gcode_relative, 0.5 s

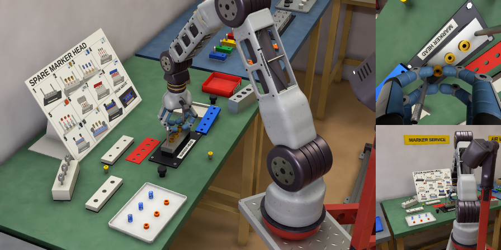R 430 -481 47, 0 0 -100, 100 -1 0, 13, tips 18 -15 131, 18 14 131, -18 9 128, -18 -8 128. Base. Camera 1003 909 1078, -33 -76 -56, -91 41 0

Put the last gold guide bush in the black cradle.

G91 G1 X-0.1 Y-0.2 Z-2.9 A0.3 B0.1 C0.1 S0.0
